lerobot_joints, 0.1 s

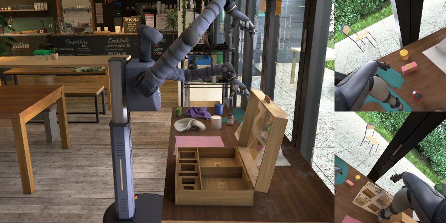R joints 138 12 -92 49 -82 97 -143, 574 -87 597, 0 0 -100, 100 0 0, 96, tips 15 -12 123, 24 105 124, 6 106 125, -10 40 66, -22 39 60. L joints 69 42 -57 84 65 -76 41, 644 211 161, -15 -25 -96, -99 1 15, 96, tips 15 12 123, 24 -105 124, 6 -106 125, -10 -40 66, -22 -39 60. Torso joints 682. Base. Camera 193 -1910 743, -1 95 -30, 100 1 -2
{"right_j1.pos": 138.0, "right_j2.pos": 11.7, "right_j3.pos": -92.2, "right_j4.pos": 48.7, "right_j5.pos": -81.8, "right_j6.pos": 97.2, "right_j7.pos": -142.7, "right_grip.pos": 100, "right_thumb_x.pos": 15.1, "right_thumb_y.pos": -12.3, "right_thumb_z.pos": 123.0, "right_index_x.pos": 23.9, "right_index_y.pos": 105.4, "right_index_z.pos": 124.4, "right_middle_x.pos": 5.9, "right_middle_y.pos": 106.3, "right_middle_z.pos": 125.3, "right_ring_x.pos": -9.9, "right_ring_y.pos": 40.0, "right_ring_z.pos": 65.9, "right_little_x.pos": -21.6, "right_little_y.pos": 38.6, "right_little_z.pos": 59.9, "left_j1.pos": 68.7, "left_j2.pos": 41.9, "left_j3.pos": -56.8, "left_j4.pos": 84.3, "left_j5.pos": 65.4, "left_j6.pos": -75.5, "left_j7.pos": 40.7, "left_grip.pos": 100, "left_thumb_x.pos": 15.1, "left_thumb_y.pos": 12.3, "left_thumb_z.pos": 123.0, "left_index_x.pos": 23.9, "left_index_y.pos": -105.4, "left_index_z.pos": 124.3, "left_middle_x.pos": 6.0, "left_middle_y.pos": -106.2, "left_middle_z.pos": 125.3, "left_ring_x.pos": -9.9, "left_ring_y.pos": -39.9, "left_ring_z.pos": 66.1, "left_little_x.pos": -21.6, "left_little_y.pos": -38.6, "left_little_z.pos": 59.8, "t1.pos": 681.7, "forward.pos": 0.0, "left.pos": 0.0, "turn_left.pos": 0.0}

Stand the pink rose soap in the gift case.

{"right_j1.pos": 138.0, "right_j2.pos": 11.7, "right_j3.pos": -92.2, "right_j4.pos": 48.8, "right_j5.pos": -81.8, "right_j6.pos": 97.1, "right_j7.pos": -142.6, "right_grip.pos": 100, "right_thumb_x.pos": 14.9, "right_thumb_y.pos": -12.0, "right_thumb_z.pos": 123.1, "right_index_x.pos": 23.5, "right_index_y.pos": 105.5, "right_index_z.pos": 124.3, "right_middle_x.pos": 5.5, "right_middle_y.pos": 106.3, "right_middle_z.pos": 125.3, "right_ring_x.pos": -9.6, "right_ring_y.pos": 40.1, "right_ring_z.pos": 66.2, "right_little_x.pos": -21.3, "right_little_y.pos": 38.6, "right_little_z.pos": 59.7, "left_j1.pos": 71.8, "left_j2.pos": 35.9, "left_j3.pos": -62.3, "left_j4.pos": 84.0, "left_j5.pos": 57.1, "left_j6.pos": -76.3, "left_j7.pos": 44.0, "left_grip.pos": 100, "left_thumb_x.pos": 15.0, "left_thumb_y.pos": 12.0, "left_thumb_z.pos": 123.1, "left_index_x.pos": 23.1, "left_index_y.pos": -105.7, "left_index_z.pos": 124.2, "left_middle_x.pos": 6.0, "left_middle_y.pos": -106.2, "left_middle_z.pos": 125.3, "left_ring_x.pos": -9.5, "left_ring_y.pos": -40.3, "left_ring_z.pos": 66.4, "left_little_x.pos": -21.3, "left_little_y.pos": -38.6, "left_little_z.pos": 59.7, "t1.pos": 681.9, "forward.pos": 0.0, "left.pos": 0.0, "turn_left.pos": 0.0}
